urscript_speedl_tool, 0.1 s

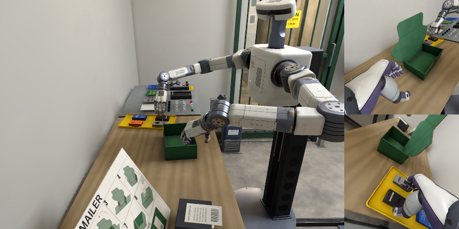R -72 616 1391, 1 100 0, -16 0 -99, 62, tips 15 9 124, 21 85 125, 4 86 125, -13 86 122, -27 88 109. L 90 496 835, 16 91 39, 92 1 -40, 54, tips 15 -12 124, 21 -82 126, 4 -82 126, -13 -82 121, -28 -84 109. Base. Camera 1528, -1 42 91, 100 3 0

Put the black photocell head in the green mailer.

speedl(in_tool([-0.002, -0.001, 0.116, 0.00, 0.00, 0.00]), a=5) # right
rq_move(90) # right
set_thumb([0.000, 0.000, 0.000]) # right
set_index([0.000, 0.000, 0.000]) # right
set_middle([0.000, 0.000, 0.000]) # right
set_ring([0.000, 0.000, 0.000]) # right
set_little([0.000, 0.000, 0.000]) # right
speedl(in_tool([0.000, 0.000, 0.000, 0.00, 0.00, 0.00]), a=5) # left
rq_move(110) # left
set_thumb([0.000, 0.000, 0.000]) # left
set_index([0.000, 0.000, 0.000]) # left
set_middle([0.000, 0.000, 0.000]) # left
set_ring([0.000, 0.000, 0.000]) # left
set_little([0.000, 0.000, 0.000]) # left
set_base([0.000, 0.000, 0.00])
